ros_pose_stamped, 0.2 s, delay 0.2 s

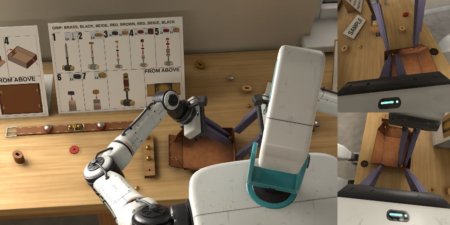R 473 -59 53, 7 51 -86, 99 -13 0, 84. L 510 -24 29, -9 -70 -71, -99 13 0, 13. Base. Camera -490 271 1407, 63 -7 -77, -14 -99 -2
right_pose: {position: {x: 0.4735, y: -0.0589, z: 0.0527}, orientation: {x: -0.725, y: -0.634, z: -0.202, w: 0.176}}
right_gripper: {position: 0.0838}
left_pose: {position: {x: 0.5099, y: -0.0239, z: 0.0294}, orientation: {x: 0.610, y: -0.693, z: 0.253, w: 0.288}}
left_gripper: {position: 0.0131}
base: {forward: 0.0000, left: 0.0000, turn_left: 0.000}

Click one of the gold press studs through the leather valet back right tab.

right_pose: {position: {x: 0.4726, y: -0.0594, z: 0.0438}, orientation: {x: -0.726, y: -0.637, z: -0.194, w: 0.173}}
left_pose: {position: {x: 0.5093, y: -0.0051, z: 0.0446}, orientation: {x: 0.607, y: -0.697, z: 0.251, w: 0.289}}
left_gripper: {position: 0.0251}
